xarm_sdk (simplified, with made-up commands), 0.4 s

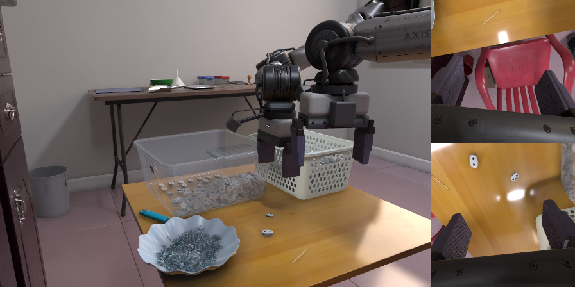R 513 -123 136, 0 0 -100, -8 -100 0, 94. L 526 39 199, 0 0 -100, -92 38 0, 94. Camera 906 428 350, -40 -89 -24, -91 41 -2
right.set_servo_cartesian([513.2, -123.0, 136.4, 179.7, 0.3, -4.9])
right.set_gripper_position(850)
left.set_servo_cartesian([526.3, 39.4, 199.4, 179.9, 0.2, -112.4])
left.set_gripper_position(850)

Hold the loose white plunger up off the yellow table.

right.set_servo_cartesian([513.1, -121.5, 74.0, 180.0, 0.2, 29.4])
left.set_servo_cartesian([526.1, 39.3, 199.5, 179.9, 0.1, -112.3])
